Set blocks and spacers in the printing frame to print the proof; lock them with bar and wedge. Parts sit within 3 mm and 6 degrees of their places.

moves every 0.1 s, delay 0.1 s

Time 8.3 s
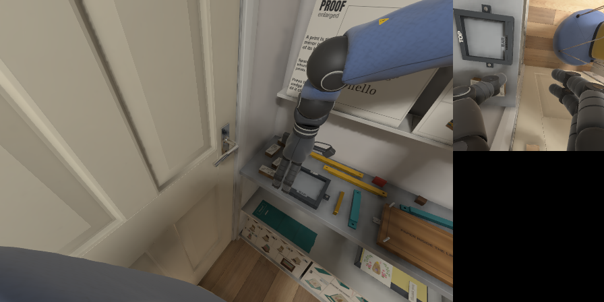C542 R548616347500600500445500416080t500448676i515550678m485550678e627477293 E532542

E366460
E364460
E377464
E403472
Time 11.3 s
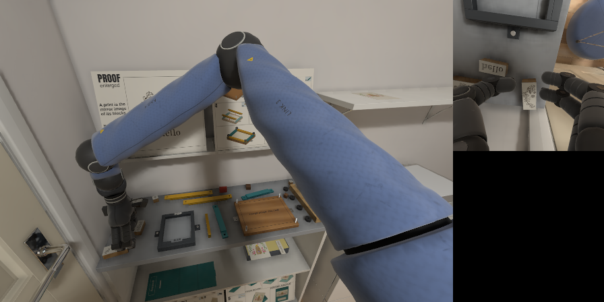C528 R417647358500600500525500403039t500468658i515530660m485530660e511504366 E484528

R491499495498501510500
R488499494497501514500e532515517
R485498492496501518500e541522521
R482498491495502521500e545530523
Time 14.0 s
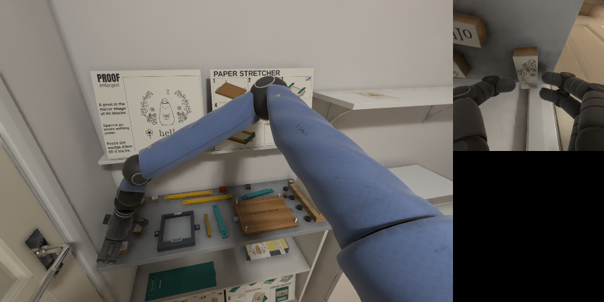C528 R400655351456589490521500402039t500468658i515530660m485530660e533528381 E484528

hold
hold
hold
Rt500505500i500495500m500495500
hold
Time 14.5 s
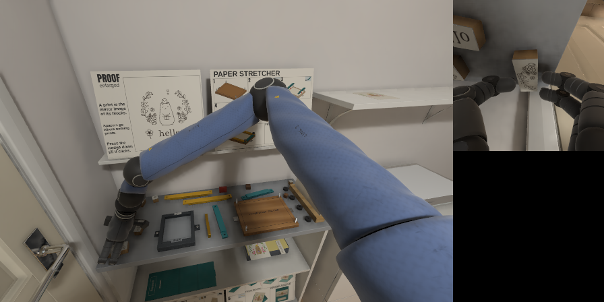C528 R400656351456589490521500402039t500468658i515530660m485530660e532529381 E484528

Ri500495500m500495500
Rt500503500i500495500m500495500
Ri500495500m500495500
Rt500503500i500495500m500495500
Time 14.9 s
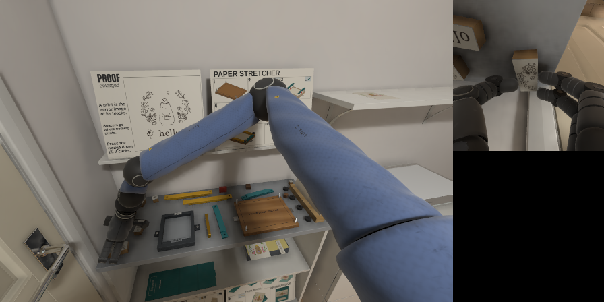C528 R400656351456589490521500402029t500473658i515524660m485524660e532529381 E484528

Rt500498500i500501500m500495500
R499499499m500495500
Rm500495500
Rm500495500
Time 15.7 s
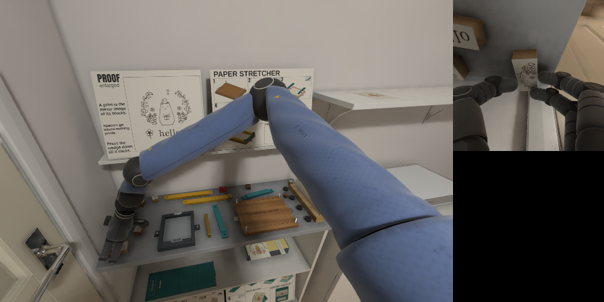C528 R400656351456589490521500402024t500471659i515524660m485512660e532529381 E484528

Rt500504500i500499500m500500499
Rt500507499i500497499m500499499
Rt500508500i500495500m500498500
Rt500502500i500499500m500500501
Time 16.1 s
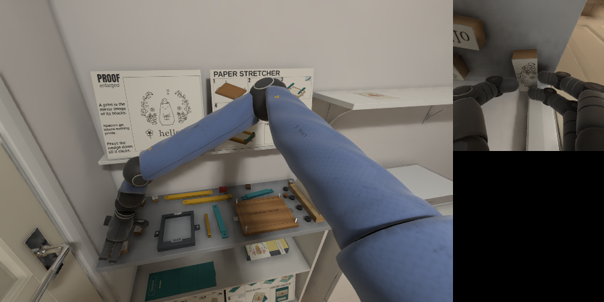C528 R400656351456589490521500402020t500474659i515523660m485509659e532529381 E484528

Rt500503499i500497499m500499500
Rt500505497i500495497m500498498
Rt500506496i500494497
hold
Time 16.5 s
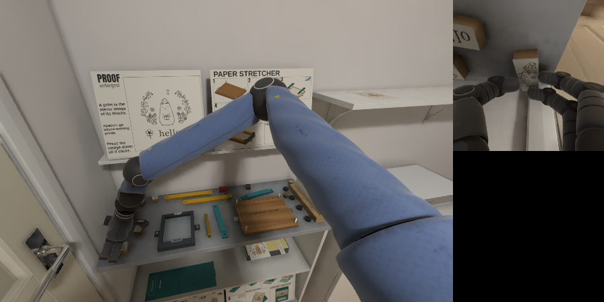C528 R400656351456589490521500402018t500476659i515524661m485508659e532529381 E484528

Rt500507497i500493498m500497500
Rm500498500
hold
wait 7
R500496499
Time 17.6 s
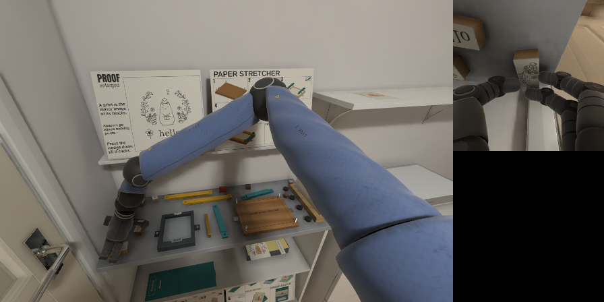C528 R400656351456589490521500402016t500476659i515524661m485505658e532529381 E484528

R500493499
R500489499
R502485500
R506478501500502499500
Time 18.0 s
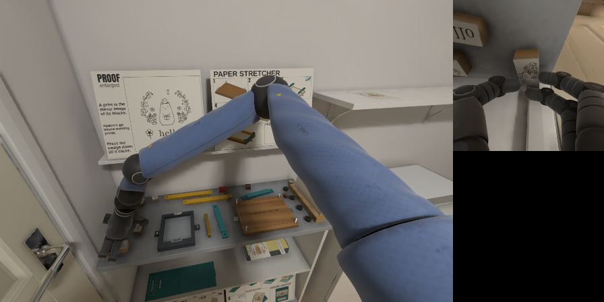C528 R400653351456589490521500402016t500476659i515524661m485505658e533527381 E484528

R511474503500505498500e512481497
R521477508499514496500e515479496
R531482515497523493500e516481496
R535489517497528492500e514485497
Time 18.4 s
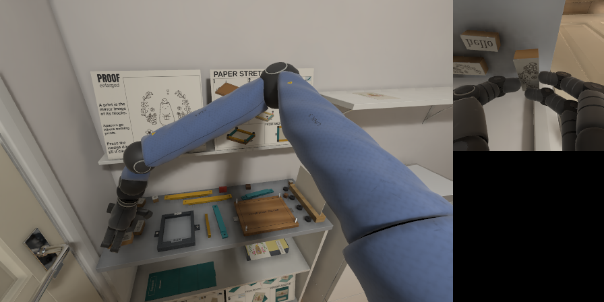C528 R408644355458591496506498400016t500476659i515524661m485505658e538519380 E484528

R534493518498530492500e509487497
R534497517499531493500e507490497
R533497518500531494500e504490496
R533497518501531495500e503490496
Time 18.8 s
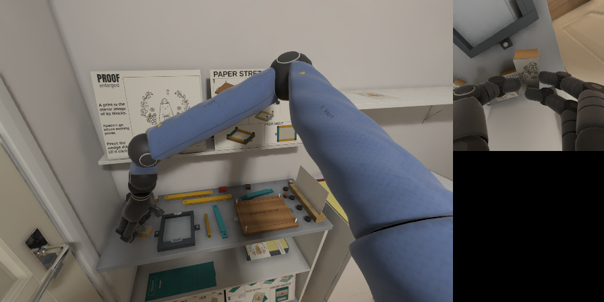C528 R423641363468594509462497407016t500477659i515524661m485505658e544513379 E484528

R533497518502531496500e502491497
R534497518503531497500e501492497
R534497517504531498500e501492497
R533498517505531499500e500494498
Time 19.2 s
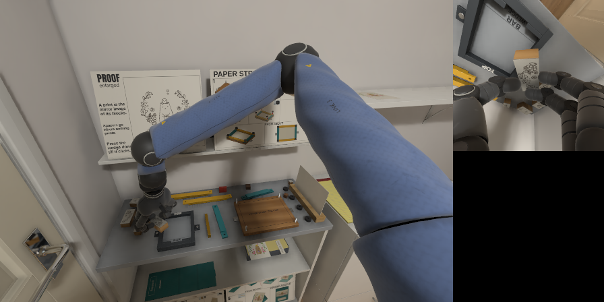C528 R438640372480595524425501434016t500477659i515524661m485505658e546509377 E484528

R533498517506531500500e499495498
R533500518507530502500e498496498
R532502518507529503500e497499499
R527506515507524503500e495503501
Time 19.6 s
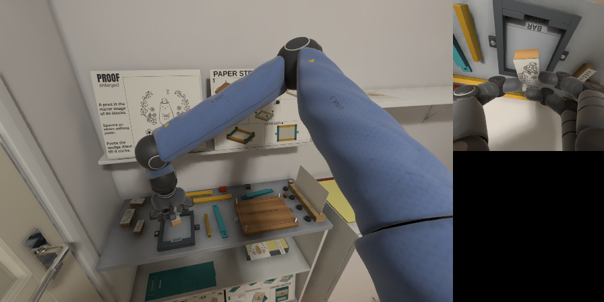C528 R452640380491592538404502473016t500477659i515524661m485505658e547506376 E484528

R520511511506518502500
R511514506504511501500
R504513503
R501508500
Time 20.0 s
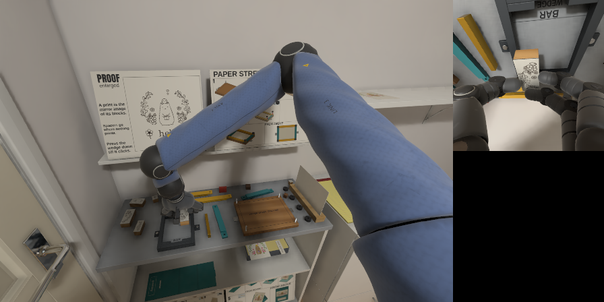C528 R460645385498589545400500495016t500477659i515524661m485505658e546508377 E484528

hold
hold
hold
R499499499
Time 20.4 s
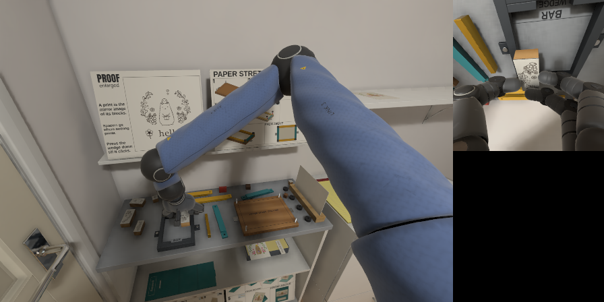C528 R460647385498589545400500495016t500477659i515524661m485505658e545510377 E484528

R498500499500501500500
R498502498
R499503498
R499504498
R499504498
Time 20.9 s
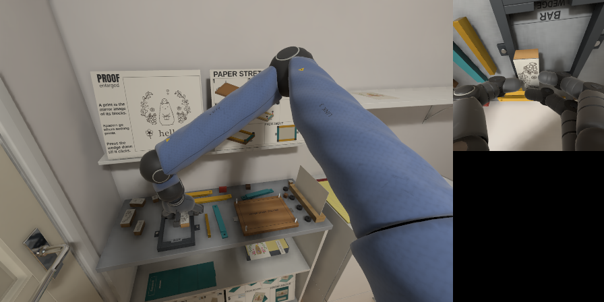C528 R460648385499589545400500496016t500477659i515524661m485505658e544511378 E484528

R500504499
R500504499
R500504499
R500503499
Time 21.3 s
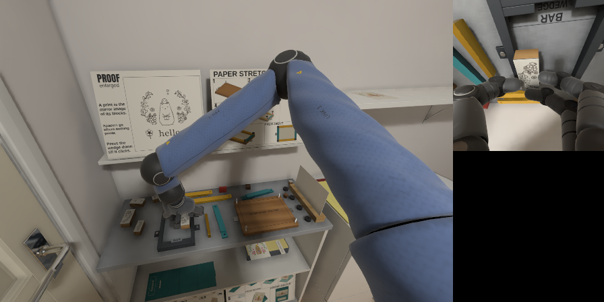C528 R460650385499589545400500496016t500477659i515524661m485505658e543513378 E484528

R500502500
R500501500
R500501500
R500502499
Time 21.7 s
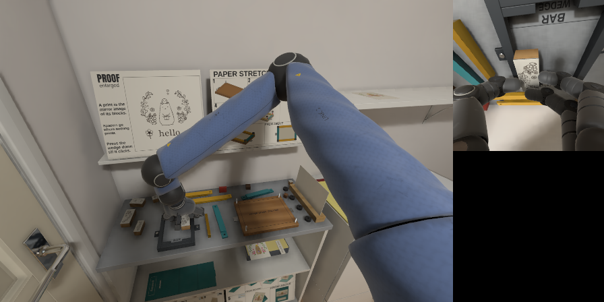C528 R460652385499589545400500496016t500477659i515524661m485505658e543514379 E484528

R500504499
R500504499e500503501
R500503499
R499501499
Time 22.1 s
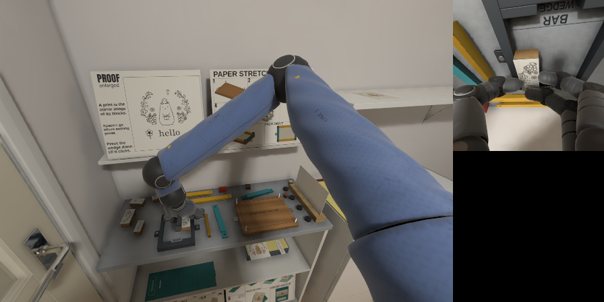C528 R460654386499589545400500496016t500477659i515524661m485505658e543515379 E484528

hold
hold
Rt500505498i500494498
R499498499t500502499i500498499
Rt500499500i500501500m500501500
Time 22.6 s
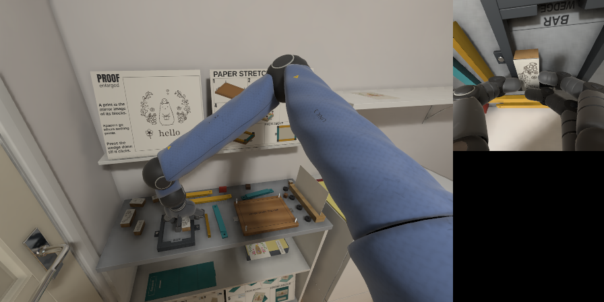C528 R460654386499589545400500496016t500477659i515524661m485505658e543515379 E484528

Rt500498500i500502500m500503500
R500499499t500496500i500504500m500504500
Rt500495500i500505500m500505500
Rt500492500i500509500m500519501
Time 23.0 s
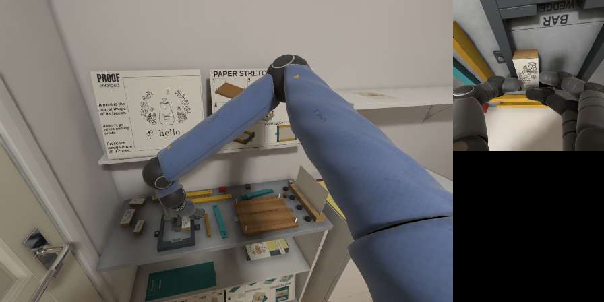C528 R460654386499589545400500496020t500474659i515526661m485507658e543515379 E484528

Rt500496499i500504499m500520501
Rt500499499i500500499m500516501
R499497498t500499499i500494499m500503501
R500491498t500506500i500495500
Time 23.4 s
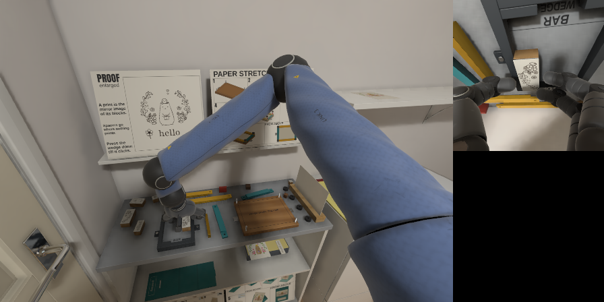C528 R460654386499589545400500496038t500469659i515532660m485526659e543515379 E484528

R503484498499501500500i500495500
R512479500499502500500t500502500i500501500m500501500
R525478505499504500500t500502499i500499499m500499499e528486496
R539483512499507500500t500501500i500497500m500500501e541489497
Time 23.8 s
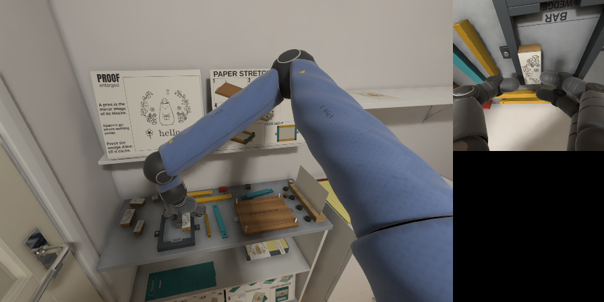C528 R463649386499590544400500498030t500473659i515527660m485524660e547511378 E484528

R549489516499508500500t500500499i500498500m500498500e549495498
R553494518499509500500t500502499i500497499m500497499e554502499
R553496518499509500500t500501500i500500501m500499500e554503497
R554498518499509500500t500502500i500499500m500499500e552503494
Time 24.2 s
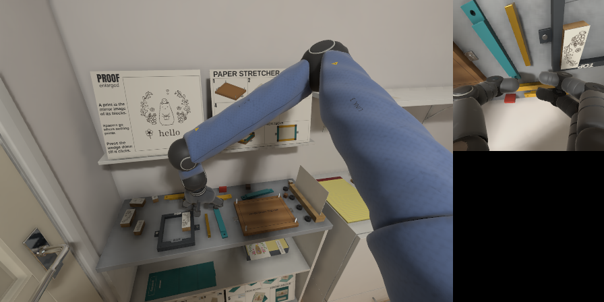C528 R482643392503590543400500509028t500474658i515525659m485523660e567508377 E484528

R554497518499509500500t500499501m500502501e551503492
R553496518499509500500t500499501i500499500e551503490
R553496519499509499500
R553496519500509499500
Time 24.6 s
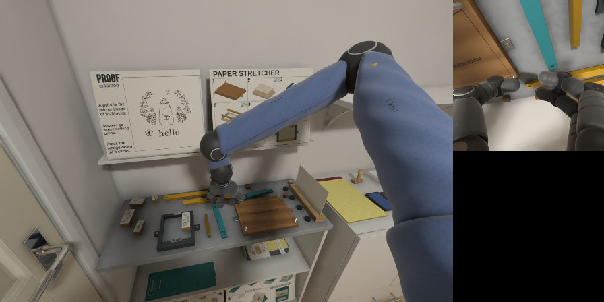C528 R505643401508591541402499522027t500474658i515525660m485524660e589508373 E484528

R553496519500510499500e546508487
R553496518500510499500e544508486
R553496518500509499500e543507484
R554497518500509499500e541508483
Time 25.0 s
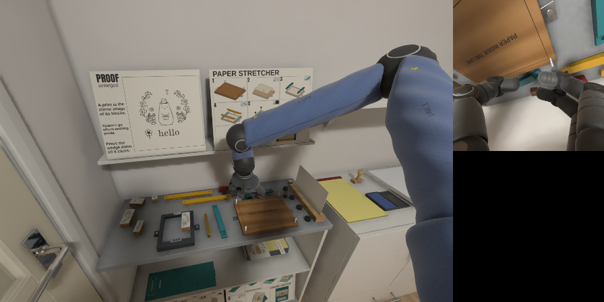C528 R528642409514591538406500535028t500474659i515524660m485524660e609511367 E484528

R553496518501509499500e540509482
R553496518501509499500e538509482
R553497518501509499500e535510482
R552499518501509499500e532511483
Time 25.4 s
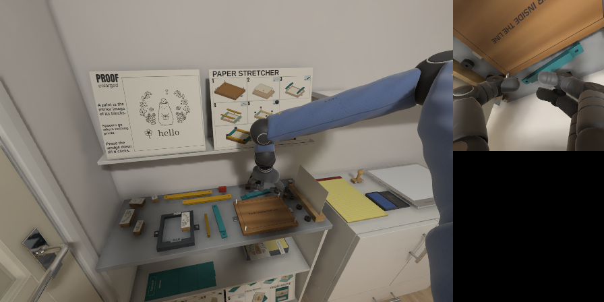C528 R552641418519591536412500547028t500474659i515524660m485524660e627513359 E484528

R548502517501508499500e528512485
R538506513501507499500e519512491
R526511509501505499500e512513496
R512512505e504511501
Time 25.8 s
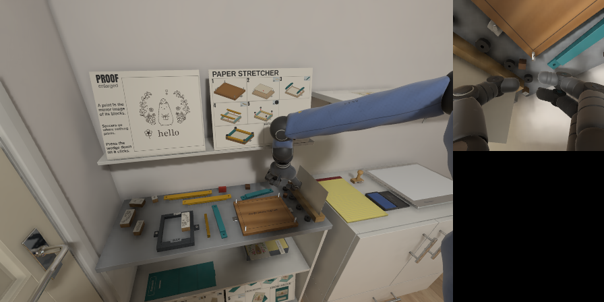C528 R572643425524591534418500557028t500474659i515524660m485524660e638518353 E484528

R504511501e501507502
R500505499e500505502
hold
hold
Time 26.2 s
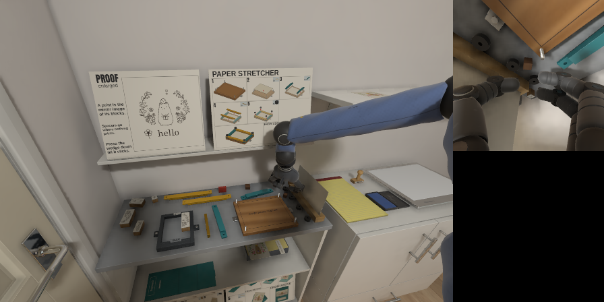C528 R576648427525591534419500559028t500474659i515524660m485524660e639520353 E484528

R499499499
R499499499
hold
R499498499
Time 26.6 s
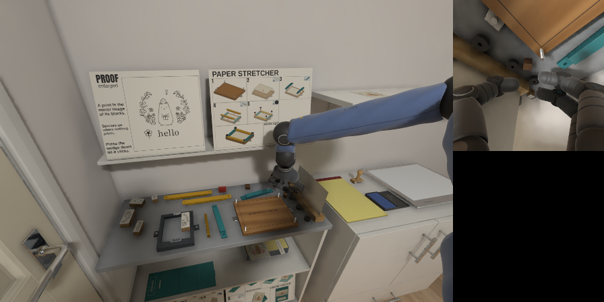C528 R576648427525591534419500559028t500474659i515524660m485524660e639520353 E484528

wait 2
R500503501
R502508502
R502513502500499500500e506519502
R502514502e510526501
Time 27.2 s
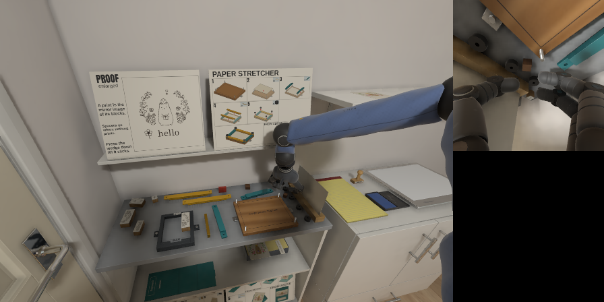C528 R576650428525591534419500559028t500474659i515524660m485524660e639522354 E484528

R502513501
R500509500501499500500
R499506499
R499504498
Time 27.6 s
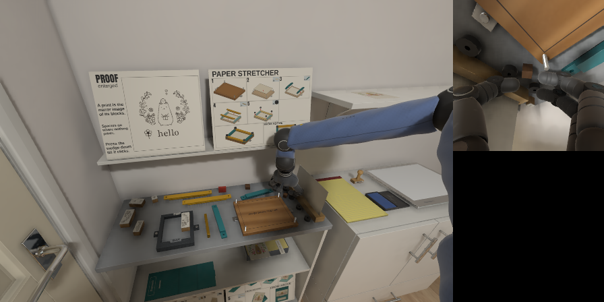C528 R577656428524591534418500558028t500474659i515524660m485524660e641529355 E484528

R500501499
hold
hold
Rt500504500i500496500m500496500
Rt500505500i500495500m500495500
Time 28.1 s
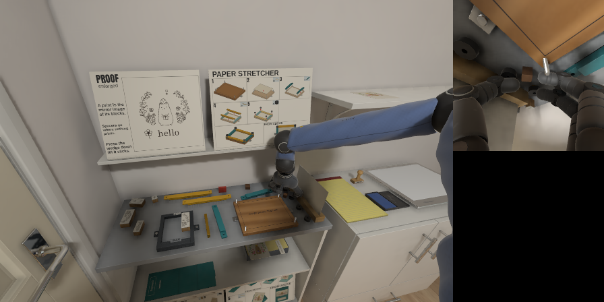C528 R577657428524591535418500557027t500474658i515524660m485524660e641529355 E484528

R500499498m500495500
Rt500503500i500495500m500495500
R499499499t500502501i500495501m500495500
Rt500503500i500495500m500495500
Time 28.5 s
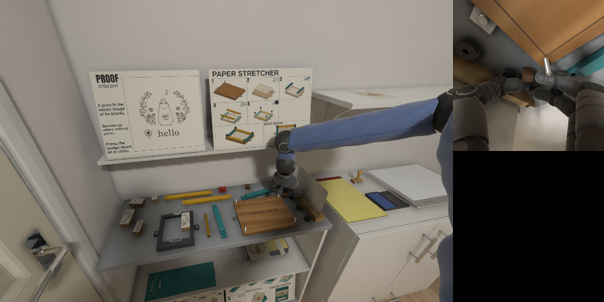C528 R577657428524591535418500557017t500479658i515519660m485519660e641530355 E484528

Rt500503500i500495500m500495500
Rt500504500i500495500m500495500
Rt500499500i500499500m500495500
Rm500495500
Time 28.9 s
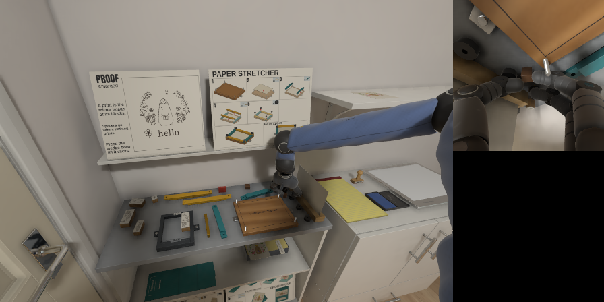C528 R577658428524591534418500557010t500481659i515514661m485513660e641530355 E484528

Rt500501500i500498499m500500499
Rt500504499i500497499m500499499
Rt500506498i500496498m500499498
Rt500506497i500494497m500497498
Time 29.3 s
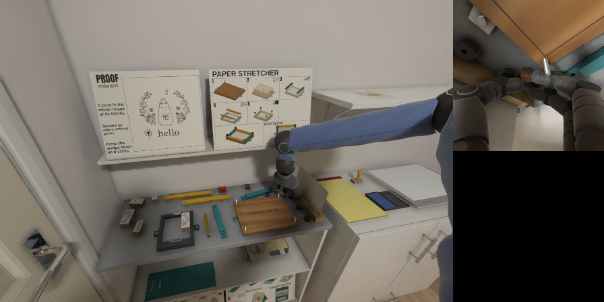C528 R577658428524591535418500557008t500481659i515514661m485510660e641530355 E484528

hold
Rt500506497i500493497m500498499
hold
Rm500499500
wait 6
R499496499
R499492498
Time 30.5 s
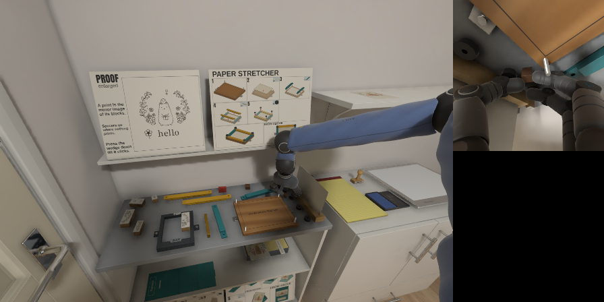C528 R577658428524591535418500557006t500482659i515515661m485507658e641530355 E484528

R499488498
R498485497
R496480495
R491475491e500490497
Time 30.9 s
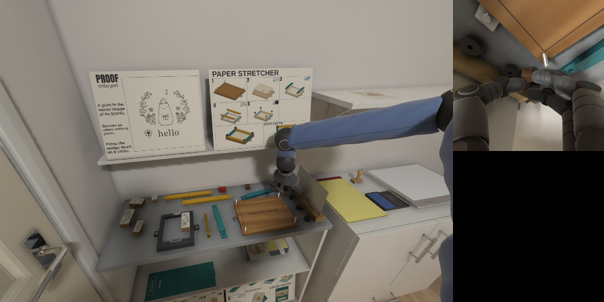C528 R577654428524591535418500557006t500483659i515515661m485507658e642528354 E484528

R477476484499498500500e492486502
R461480477499495500500e482485509
R451487474499494500500e474488515
R447494474499493500500e468491519
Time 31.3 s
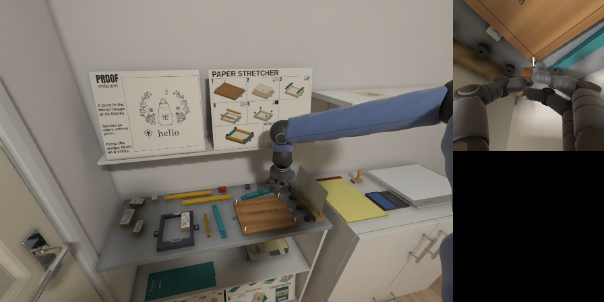C528 R567645422522591535416500554006t500483659i515515661m485506658e638522355 E484528

R445498476499492500500e466492520
R444498478499492500500e462493521
R444497479499493500500e460493521
R443497480499493501500e459494519
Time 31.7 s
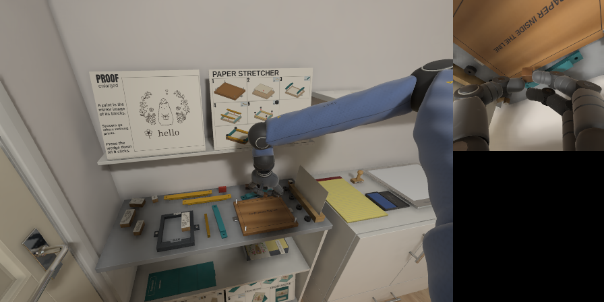C528 R545643412519591537411500545006t500483659i515515661m485506658e623517363 E484528

R442497482499492501500e458495518
R443497482499492500500e456496517
R443496483500492500500e455495515
R443497483500492501500e454497513
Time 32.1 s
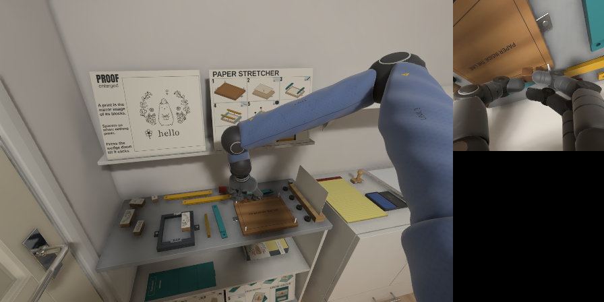C528 R521642404515591538406501534006t500483659i515515661m485506658e602513371 E484528

R442497484500492501500e454498512
R442497484500493501500e452498510
R442497484500493501500e452500508
R443497486500492500500e453501507
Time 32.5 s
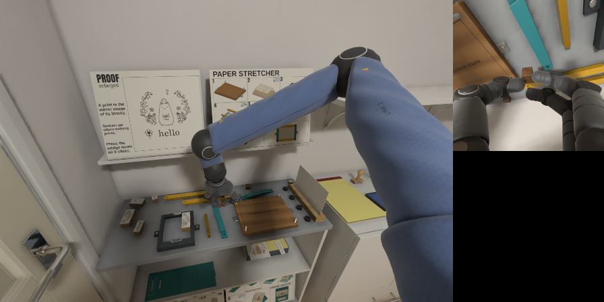C528 R496642397510591539403500524006t500483659i515515661m485506658e580511376 E484528

R442497488500492500500e452501505
R442497489500492500500e452499502
R442498491501492501500e448487495
R445500495501493501500e450488493
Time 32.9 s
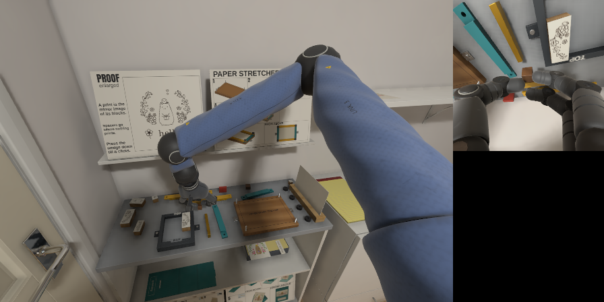C528 R472641392506591540401501513006t500483659i515515661m485506658e557509378 E484528

R456505497501494500500e462500497
R470513499500496500500e475512502
R485514501500498501500
R495512500
